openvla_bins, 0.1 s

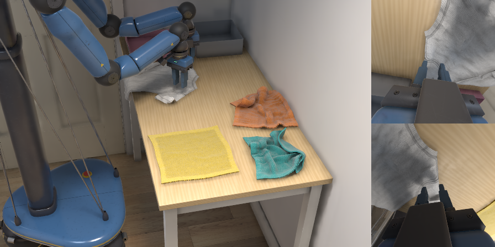R -22 -165 1951, 2 81 59, 80 34 -49, 30. L 8 -280 2106, 1 80 60, -98 13 -16, 30. Base. Camera 1093, 0 -80 -60

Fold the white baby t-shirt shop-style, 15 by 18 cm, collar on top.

129 128 130 128 130 130 82 131 129 128 128 127 130 82 128 128 128
